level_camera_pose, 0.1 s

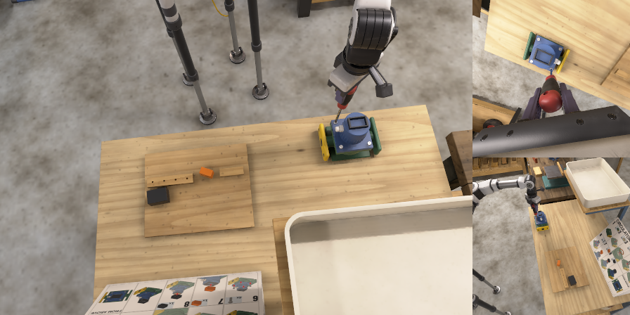R 190 763 425, 1 100 0, -75 0 -66, 33. Base. Camera 995, -9 94 33, 100 9 0
R548691356501600500425500434033 B500500500

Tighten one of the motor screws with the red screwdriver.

R548690356501600500422500437024
